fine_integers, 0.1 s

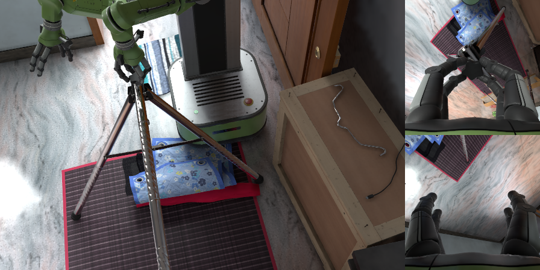R 216 -629 811, 22 -32 -92, 67 -64 38, 126, tips 18 -74 147, 18 74 147, -18 74 147, -18 -74 147. L 418 -334 884, 3 0 -100, 61 79 2, 21, tips 19 20 146, 18 -17 145, -18 -19 146, -18 20 146. Camera 1465 -229 2064, -55 5 -84, 19 98 -6
21645,-62948,81071,25393,10573,1122,12610,1842,-7384,14667,1842,7366,14673,-1842,7366,14673,-1842,-7367,14673,41828,-33385,88353,10042,29427,189,2086,1889,1988,14551,1842,-1697,14515,-1842,-1914,14577,-1842,2036,14590

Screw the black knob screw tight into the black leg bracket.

21671,-62998,81033,25399,10574,1126,12610,1842,-7381,14669,1842,7362,14675,-1842,7362,14675,-1842,-7362,14675,41866,-33406,88359,16997,26074,327,642,1860,1389,14363,1842,-880,14244,-1842,-925,14277,-1842,755,14189
